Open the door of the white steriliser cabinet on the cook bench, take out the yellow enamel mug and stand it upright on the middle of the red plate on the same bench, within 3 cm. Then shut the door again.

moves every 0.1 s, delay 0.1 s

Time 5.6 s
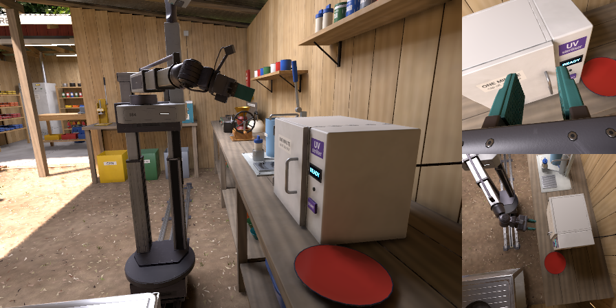C513 R518501452593535491490500400040e461483478

R500528500e501523500
R500529500e501523500
R500528500e501523500
R500526500e500523500
R500526500e500523500
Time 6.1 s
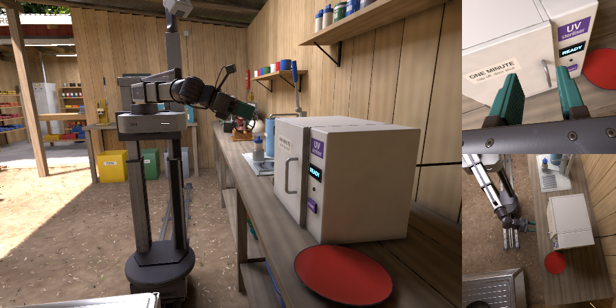C513 R518515452592537491490500400040e461495477

R500526500e500523500
R500526500e500523500
R500526500e500522500
R500526500e500523500
R500526500e500523500
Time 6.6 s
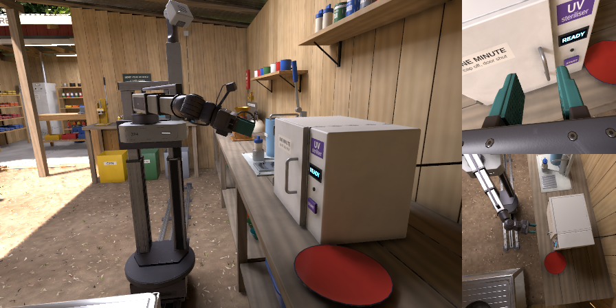C513 R518527452592537491490500400040e461508477

R500526500e500523500
R500525500e500523500
R500526500e500523500
R500526500e500523500
R500526500e500523500
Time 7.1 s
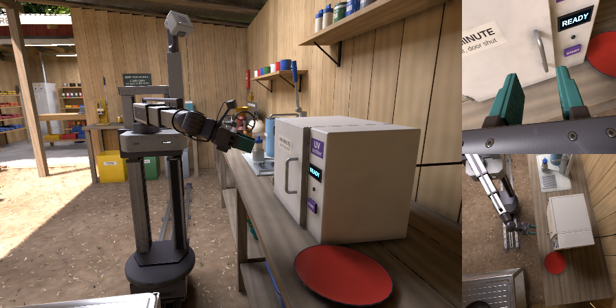C513 R518540452592537491490500400040e461520477

R500526500e500523500
R500527500e500523500
R500526500e500522500
R500525500e500523500
R500525500e500523500
